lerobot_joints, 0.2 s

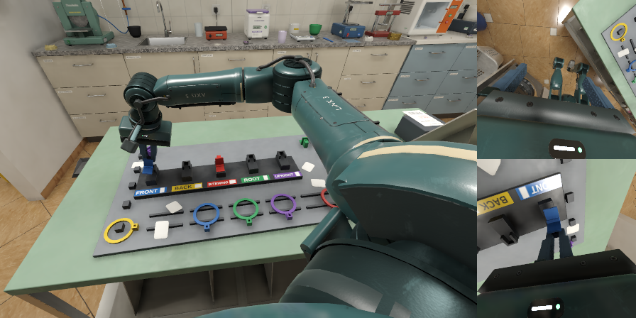R joints 93 38 -97 85 -98 71 -96, 589 -185 94, 31 7 -95, 54 81 24, 11. L joints 125 52 -94 114 119 -103 65, 362 206 285, 0 0 -100, 0 -100 0, 110. Torso joints 365. Base. Head -43 40. Camera 91 -58 463, 56 -52 -64, -68 -73 0
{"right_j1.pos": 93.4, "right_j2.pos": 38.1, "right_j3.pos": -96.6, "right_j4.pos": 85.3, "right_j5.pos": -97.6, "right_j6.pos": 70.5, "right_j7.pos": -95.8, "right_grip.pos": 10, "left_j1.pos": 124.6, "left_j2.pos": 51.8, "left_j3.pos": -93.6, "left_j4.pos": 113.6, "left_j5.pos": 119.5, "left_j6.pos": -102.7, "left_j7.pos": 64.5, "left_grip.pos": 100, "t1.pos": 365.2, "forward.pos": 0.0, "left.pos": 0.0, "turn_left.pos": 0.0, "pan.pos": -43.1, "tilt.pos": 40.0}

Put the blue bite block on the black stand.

{"right_j1.pos": 92.5, "right_j2.pos": 38.2, "right_j3.pos": -96.7, "right_j4.pos": 85.1, "right_j5.pos": -98.2, "right_j6.pos": 69.3, "right_j7.pos": -95.7, "right_grip.pos": 0, "left_j1.pos": 124.6, "left_j2.pos": 51.8, "left_j3.pos": -93.6, "left_j4.pos": 113.5, "left_j5.pos": 119.4, "left_j6.pos": -102.7, "left_j7.pos": 64.5, "left_grip.pos": 100, "t1.pos": 365.2, "forward.pos": -0.2, "left.pos": 0.1, "turn_left.pos": 0.0, "pan.pos": -42.9, "tilt.pos": 40.0}
